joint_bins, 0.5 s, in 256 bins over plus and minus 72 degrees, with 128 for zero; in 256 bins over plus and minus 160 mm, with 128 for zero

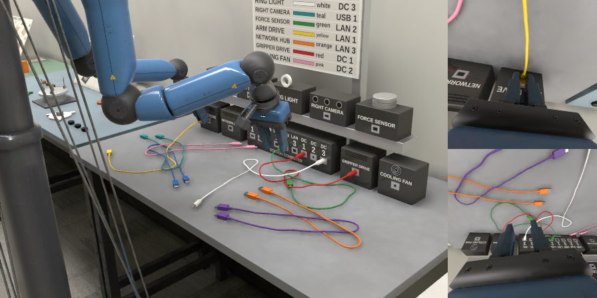R joints 42 -6 115 17 -98 -55, 383 -404 176, 33 9 -94, -29 96 -1, 34. L joints -4 14 68 -2 -56 4, 607 185 52, 43 0 -90, 0 100 0, 15. Torso joints 837. Base. Camera -469 -1244 654, 59 72 -38, 76 -65 -5

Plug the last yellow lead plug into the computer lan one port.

128 128 128 128 128 128 92 128 128 127 128 129 128 81 128 128 128 128
